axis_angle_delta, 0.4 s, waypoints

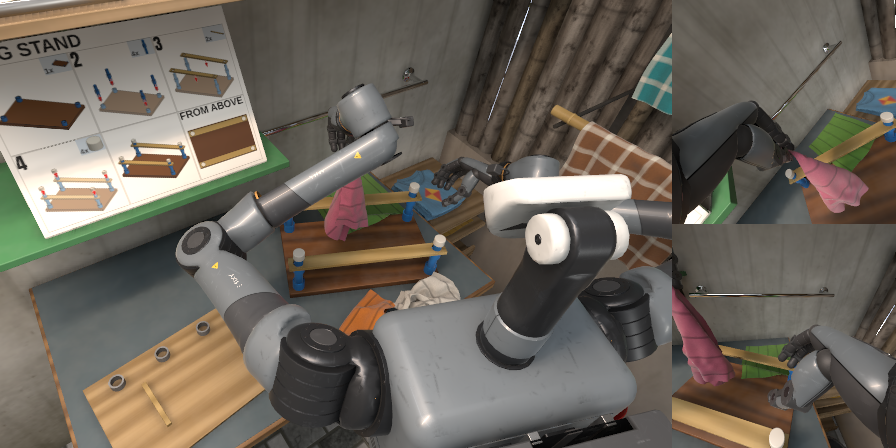R 538 -183 1062, 13 56 -82, 99 -10 9, 46, tips 17 16 123, 26 78 125, 6 78 124, -15 78 121. L 604 42 1165, 17 -2 -99, -99 1 -17, 0, tips 15 -41 124, 24 -52 125, 6 -46 124, -13 -47 121. Base. Camera -156 283 1730, 67 -20 -71, -23 -97 7

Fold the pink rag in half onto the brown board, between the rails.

right position: 0.1 0.0 -3.1; rotation: 0.76 0.34 -0.56 9.2; gripper: 4.6; thumb: 0.0 0.0 0.0; index: 0.0 0.0 0.0; middle: 0.0 0.0 0.0; ring: 0.0 0.0 0.0
left position: 0.0 0.4 0.8; rotation: 0.98 -0.08 -0.16 6.1; gripper: 0.0; thumb: 0.6 -3.1 -1.5; index: -0.2 2.1 -1.0; middle: 0.0 0.7 -0.4; ring: 0.0 0.0 0.0
